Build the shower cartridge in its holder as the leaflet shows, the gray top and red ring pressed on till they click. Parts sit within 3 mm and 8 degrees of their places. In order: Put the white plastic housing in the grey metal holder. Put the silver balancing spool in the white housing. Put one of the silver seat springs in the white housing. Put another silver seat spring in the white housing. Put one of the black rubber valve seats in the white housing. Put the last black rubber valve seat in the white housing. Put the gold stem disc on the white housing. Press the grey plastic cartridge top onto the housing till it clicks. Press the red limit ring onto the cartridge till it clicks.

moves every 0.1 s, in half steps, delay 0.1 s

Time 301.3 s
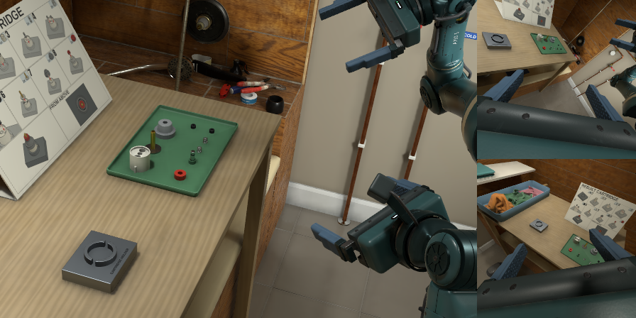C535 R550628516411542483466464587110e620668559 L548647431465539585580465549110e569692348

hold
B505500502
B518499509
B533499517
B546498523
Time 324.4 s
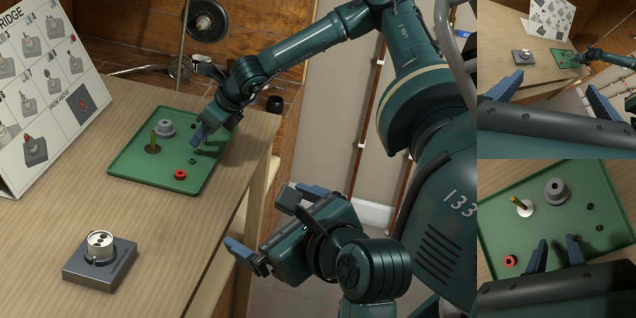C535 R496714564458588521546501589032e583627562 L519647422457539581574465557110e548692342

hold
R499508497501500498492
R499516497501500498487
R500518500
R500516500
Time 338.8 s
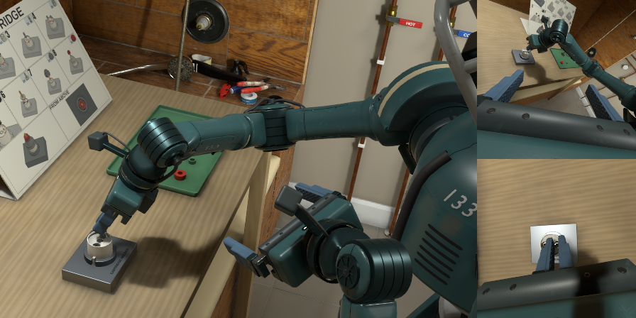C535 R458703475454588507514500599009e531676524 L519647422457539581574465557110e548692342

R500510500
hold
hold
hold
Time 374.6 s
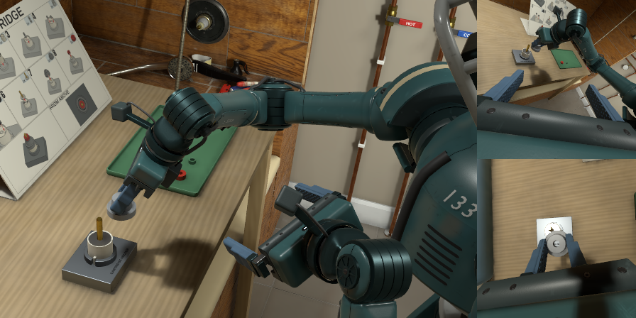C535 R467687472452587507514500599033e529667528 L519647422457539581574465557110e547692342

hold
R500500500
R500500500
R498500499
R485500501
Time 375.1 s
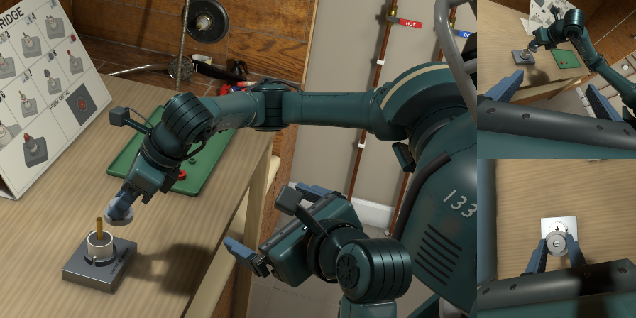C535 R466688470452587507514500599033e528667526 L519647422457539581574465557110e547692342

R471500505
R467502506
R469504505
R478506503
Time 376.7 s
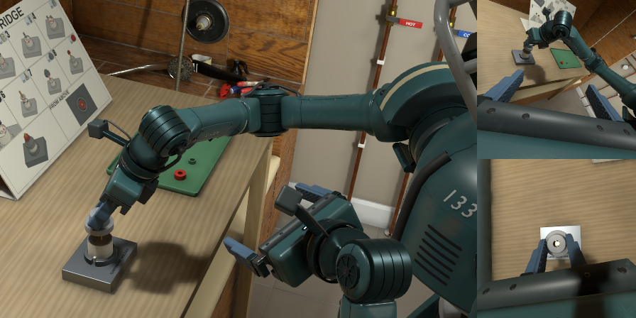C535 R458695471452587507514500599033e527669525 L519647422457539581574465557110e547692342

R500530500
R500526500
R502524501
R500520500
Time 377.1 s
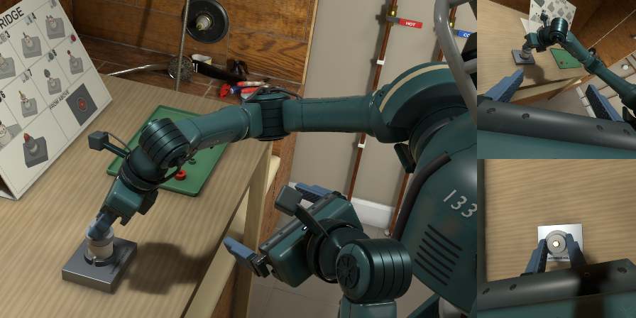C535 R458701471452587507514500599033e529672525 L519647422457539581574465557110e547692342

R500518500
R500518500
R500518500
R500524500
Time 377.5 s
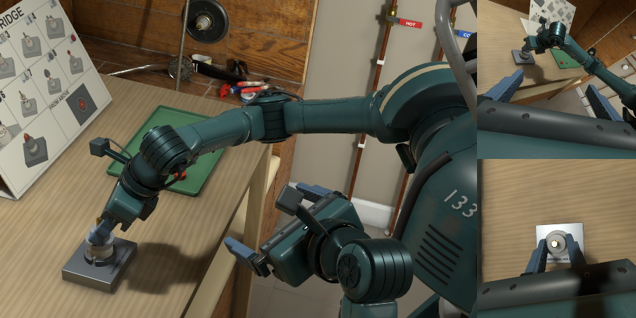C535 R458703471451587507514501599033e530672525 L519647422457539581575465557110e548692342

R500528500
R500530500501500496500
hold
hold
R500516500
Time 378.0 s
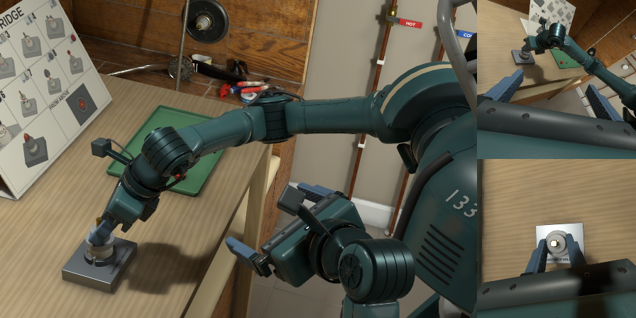C535 R458703472450586507514501599033e530673525 L519647422457539581575465557110e548692342

R500504500
R500496500
R500490500
hold
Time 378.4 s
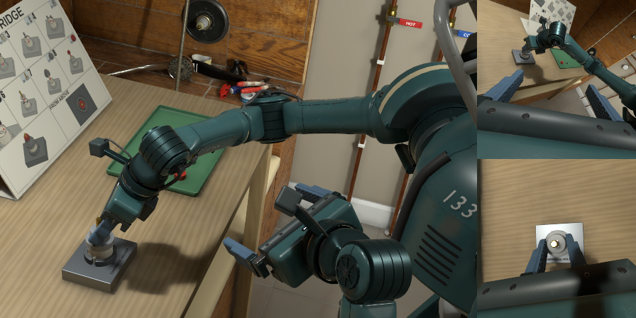C535 R458703471452587507514500599033e529672525 L519647422457539581574465557110e547692342

hold
R500496500
hold
R500498500
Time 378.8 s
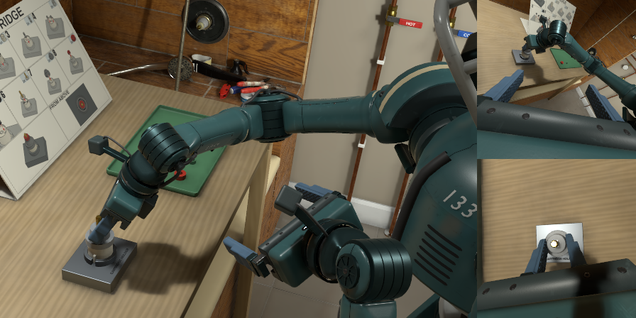C535 R458702472452587507514500599033e529672525 L519647422457539581574465557110e547692342

R500504500
R500510500
hold
R500504500500500500512
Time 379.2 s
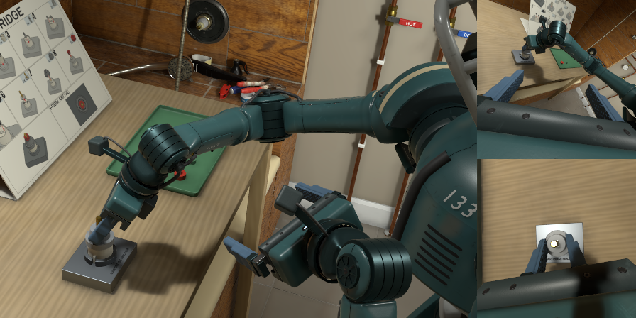C535 R458703471452587507514500599033e529672525 L519647422457539581574465557110e547692342

hold
hold
hold
R503498499
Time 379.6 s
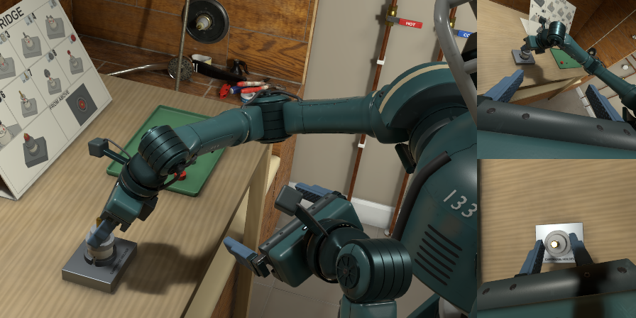C535 R458703472452587507514500599045e529672525 L519647422457539581574465557110e547692342

R507480498
R515458501
R527440515
R538438533
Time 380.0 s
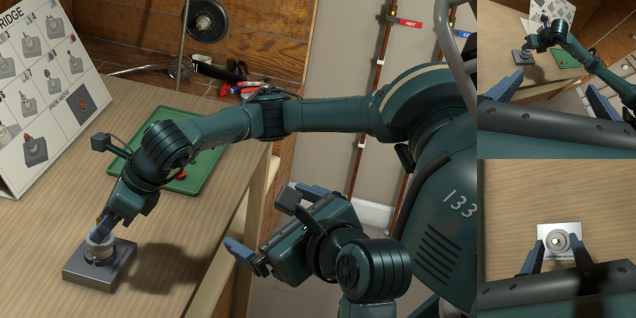C535 R460697472452587507514500599045e529670527 L519647422457539581574465557110e547692342

R540468565500504500500
R538504590501506498500
R538524603499508497500
R536528604499510497500
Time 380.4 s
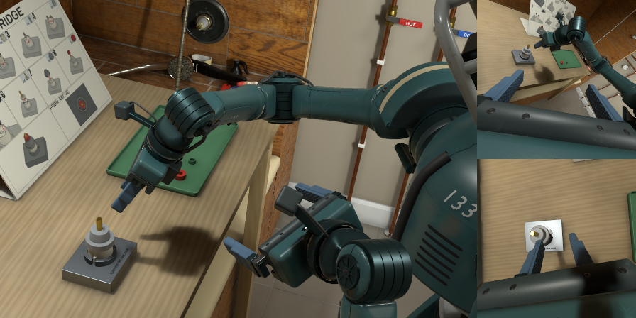C535 R469693487452587508517500599045e540667541 L519647422457539581575465557110e548692342

R536530604499512497500
R536530602501512498500
R536530602501512498500
R538532605501512498500
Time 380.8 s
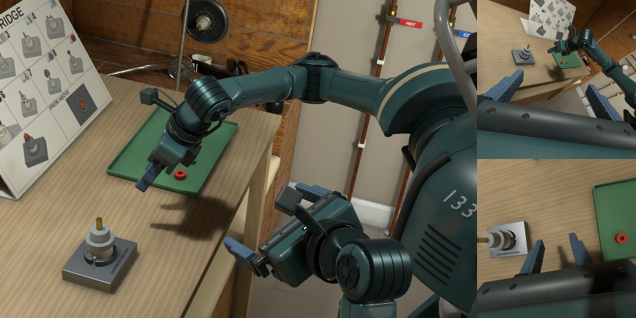C535 R477699509454588512525500597045e558660554 L519647422457539581575465557110e548692342

R538534605499512497500
R535536600499510497500
R530540590500508500500
R526542576
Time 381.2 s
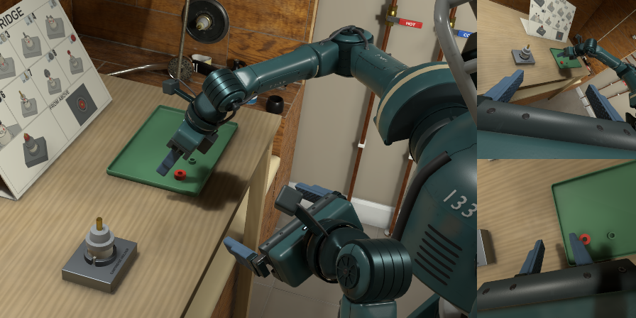C535 R484706531456589515533500594045e573648562 L519647422457539581575465557110e548692342

R519538550500502500500
R511530525
R504518508
hold
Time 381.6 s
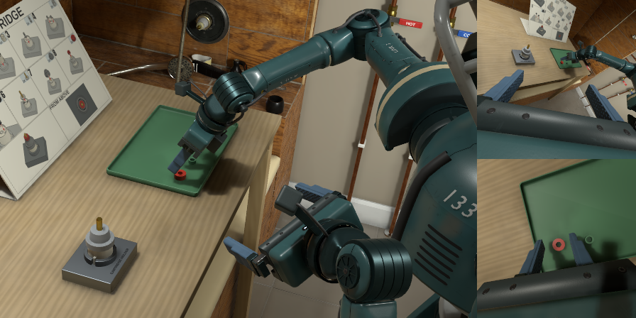C535 R487713539456589515534500594045e576644562 L519647422457539581574465557110e548692342

hold
R499510497500500500494
R499520496500500500489
R501522496
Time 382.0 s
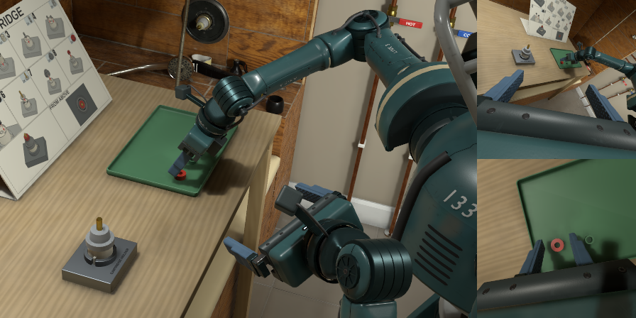C535 R487716539456589516534500594036e576645562 L519647422457539581574465557110e547692342

R501518498500500500494
R500512500
R500506500
hold
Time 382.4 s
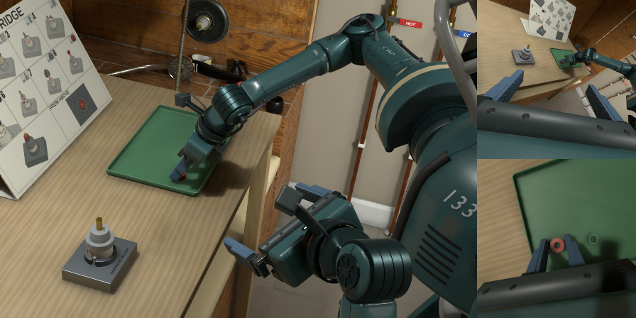C535 R487719539456589516534500594030e575646562 L519647422457539581574465557110e547692342

R500500500500500500482
hold
hold
hold
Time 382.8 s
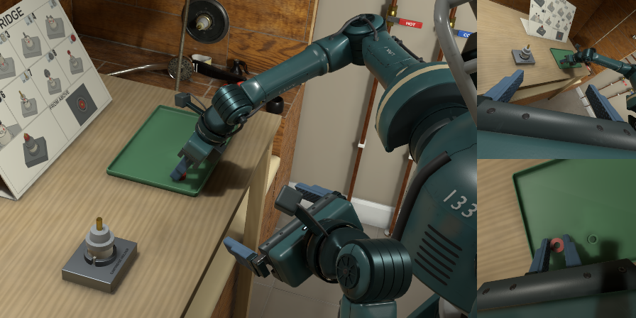C535 R487719539456589516534500594024e575646562 L519647422457539581574465557110e547692342

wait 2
R501482498
R499460496
R492436479
R486422458500498500500
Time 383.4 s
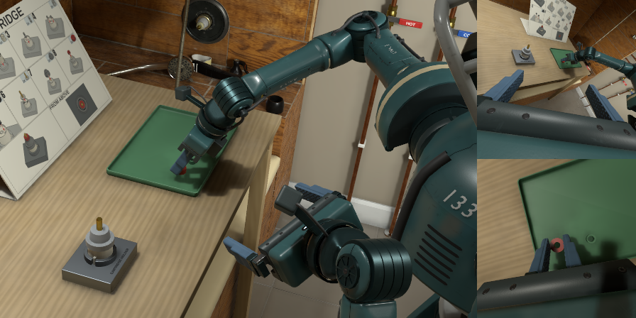C535 R487713538456589516534500594024e576644562 L519647422457539581574465557110e547692342

R481426435501494498500
R476440419501492498500
R471456407500490500500e433556474
R470466404500490500500
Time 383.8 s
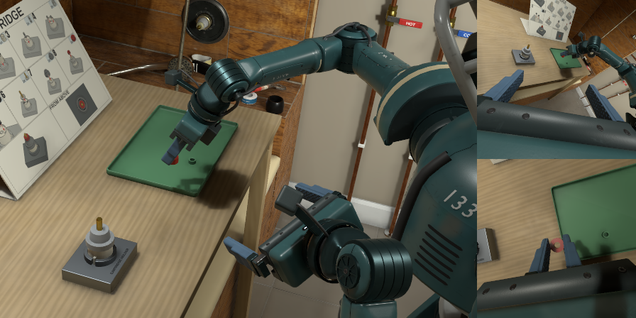C535 R482698521456589513529500596024e566654559 L519647422457539581574465557110e547692342

R469470400500490500500
R470474398500490500500
R467478399500490500500
R467480399499490502500
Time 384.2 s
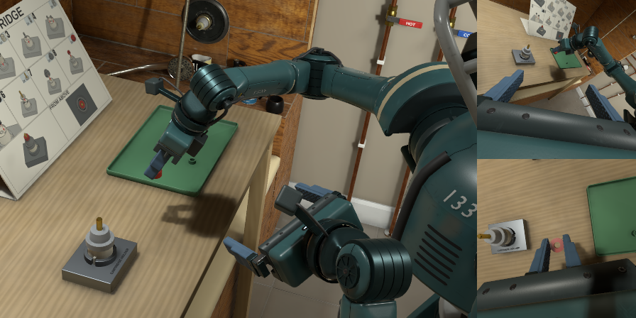C535 R476692500455589510522500598024e548664548 L519647422457539581574465557110e547692342

R465486400499490502500
R464490402500490500500
R466496411500492500500
R468500422
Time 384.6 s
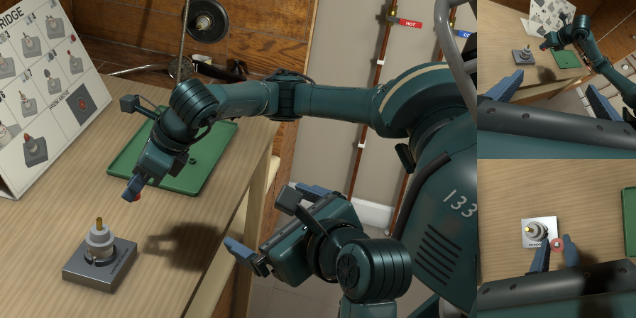C535 R468690479455589507515500599024e532668533 L519647422457539581574465557110e547692342

R475502446
R484502465
R492502485
R499502496
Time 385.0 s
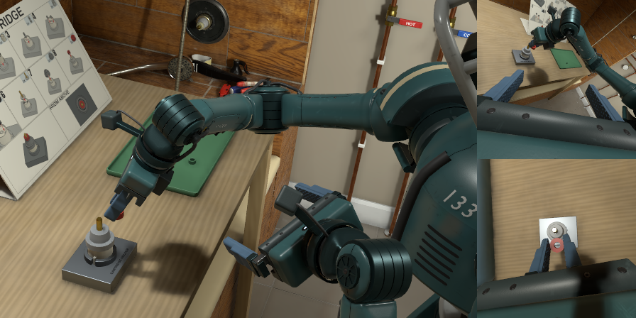C535 R464690470454589507515500599024e527668525 L519647422457539581574465557110e547692342

hold
hold
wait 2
R487500502
R475500505
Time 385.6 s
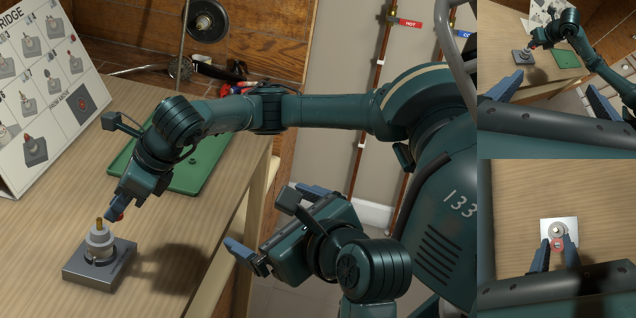C535 R464690470454589507515500599024e527668525 L519647422457539581574465557110e547692342

R469502505
R472502503
R480506504
R489510503
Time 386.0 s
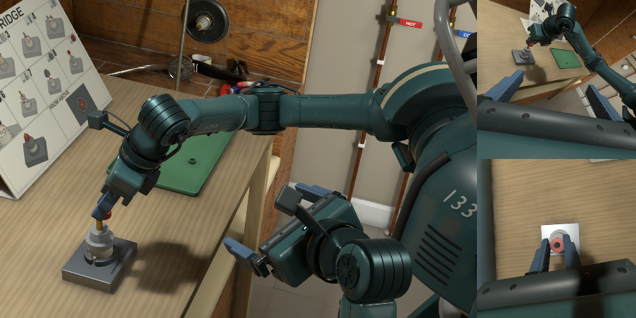C535 R459691471455589507515500599024e526667523 L519647422457539581574465557110e547692342

R496512501
R501512498
R502512501
R500510500
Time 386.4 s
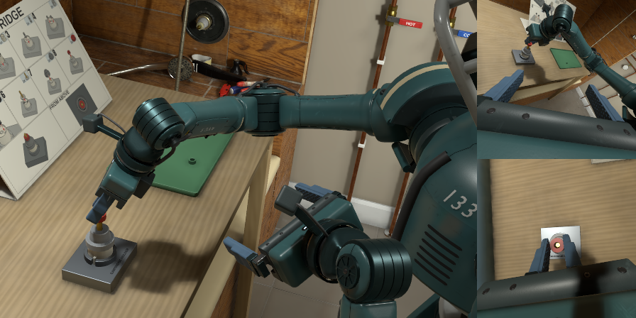C535 R457693471454589507515500599024e526668523 L519647422457539581574465557110e547692342

R500506500
hold
hold
hold
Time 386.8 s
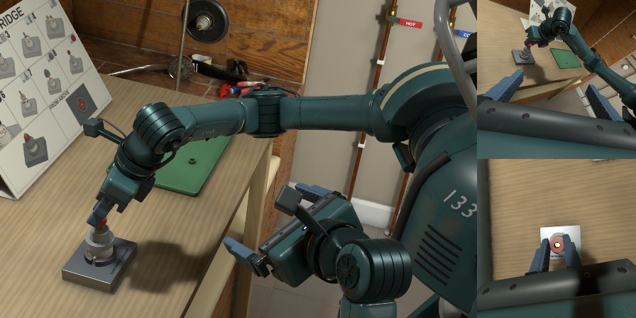C535 R457694471454589507515500599024e526669523 L519647422457539581574465557110e547692342

R500506500
R500512500
R500516500
R500518500
R500518500
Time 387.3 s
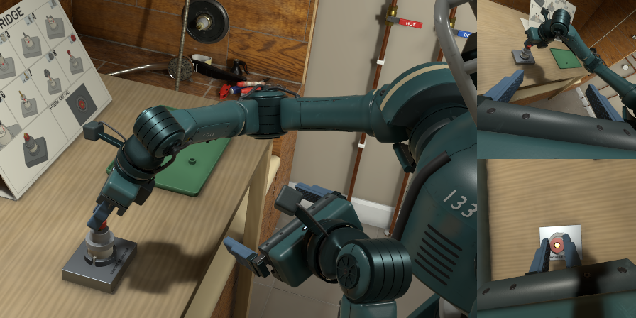C535 R457697471454589507515500599024e527670524 L519647422457539581574465557110e547692342

R500518500
R500518500
R499524502
R499528502
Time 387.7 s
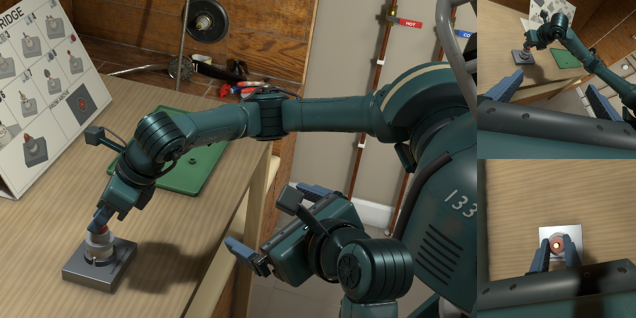C535 R457698471453588506515501599024e528671524 L519647422457539581575465557110e548692342

R500530500
R500530500501498496500
hold
hold
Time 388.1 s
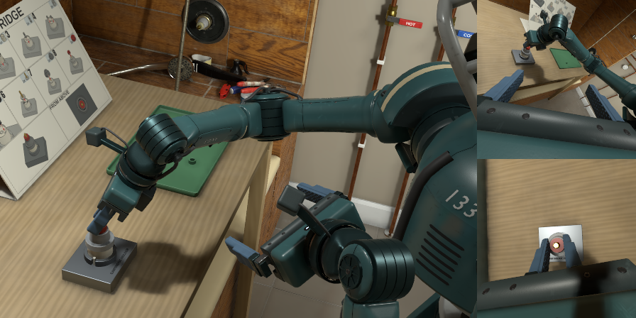C535 R457699471452588507514500599024e528671524 L519647422457539581575465557110e548692342

R500516500
R500504500
R500496500
R500490500
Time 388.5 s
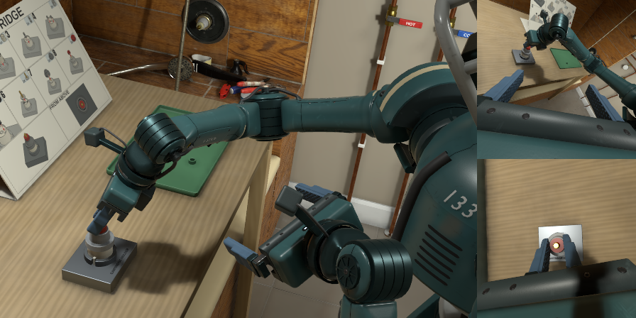C535 R457699471454589506514500599024e527670524 L519647422457539581574465557110e547692342

hold
hold
hold
R500502500
R500508500
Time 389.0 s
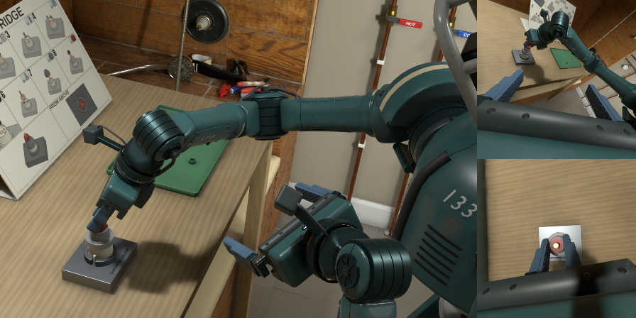C535 R457698471454589506514500599024e527670524 L519647422457539581574465557110e547692342

R502508501
R502504501500502500512
hold
hold
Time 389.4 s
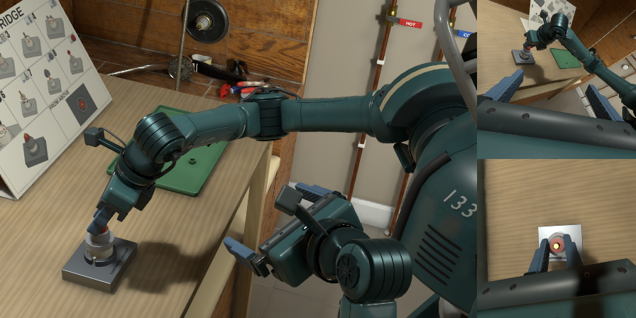C535 R457699472454589507515500599035e528671524 L519647422457539581574465557110e547692342

hold
R500496500
R506478500
R516456497500498500516
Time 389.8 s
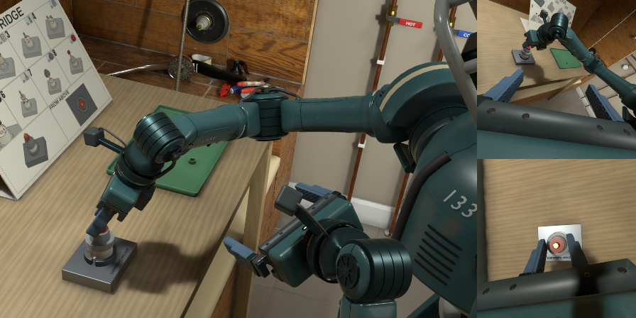C535 R458697471454589507515500599036e527670524 L519647422457539581574465557110e547692342

R531430495
R544414493500500500532e490458511
R556416491e491436522
R560430490e494426525
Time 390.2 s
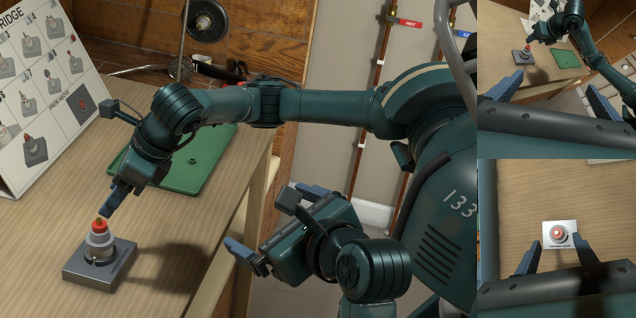C535 R467680470454588506514500599065e525661527 L519647422457539581574465557110e547692342

R548452495e499438523
R532472498e501460515
R515488499e500478506
hold
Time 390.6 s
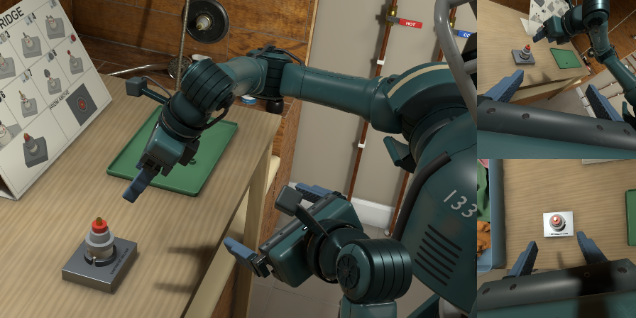C535 R474673469454588507514500599070e525651530 L519647422457539581574465557110e547692342

hold
R500500500
hold
hold
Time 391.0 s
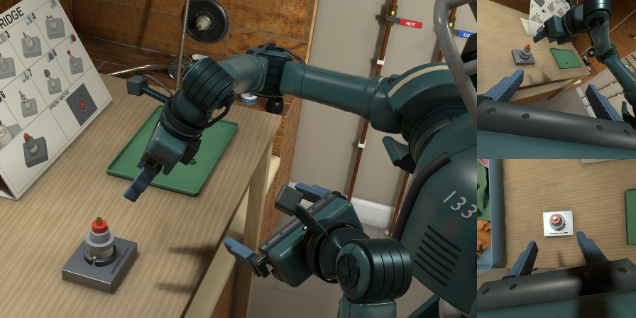C535 R474673469454589507514500599070e525651530 L519647422457539581574465557110e547692342

hold
hold
hold
hold
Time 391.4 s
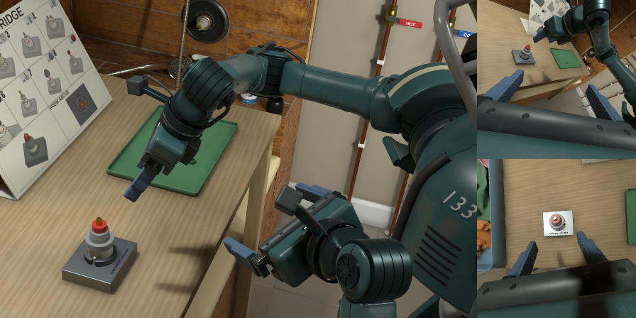C535 R474673469454589507514500599070e525651530 L519647422457539581574465557110e547692342

hold
hold
hold
hold
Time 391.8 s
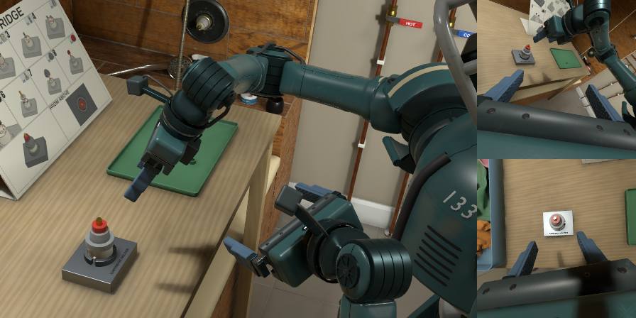C535 R474673469454589507514500599070e525651530 L519647422457539581574465557110e547692342

done
